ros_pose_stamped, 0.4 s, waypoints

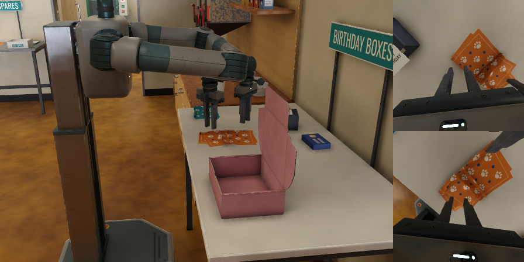R 469 43 872, 2 3 -100, 61 -79 -1, 32. L 640 101 871, 0 0 -100, -70 -71 0, 33. Base. Camera 254 -1580 1474, 9 93 -36, 100 -10 -1
right_pose: {position: {x: 0.4689, y: 0.0433, z: 0.8715}, orientation: {x: -0.946, y: -0.325, z: -0.014, w: 0.011}}
right_gripper: {position: 0.0316}
left_pose: {position: {x: 0.6396, y: 0.1008, z: 0.8715}, orientation: {x: -0.926, y: 0.379, z: 0.000, w: 0.001}}
left_gripper: {position: 0.0329}
base: {forward: 0.0000, left: 0.0000, turn_left: 0.000}

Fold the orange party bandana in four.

right_pose: {position: {x: 0.4618, y: 0.0820, z: 0.8690}, orientation: {x: -0.997, y: -0.083, z: -0.005, w: 0.004}}
right_gripper: {position: 0.0339}
left_pose: {position: {x: 0.6457, y: 0.0932, z: 0.8688}, orientation: {x: -0.991, y: 0.131, z: 0.002, w: 0.000}}
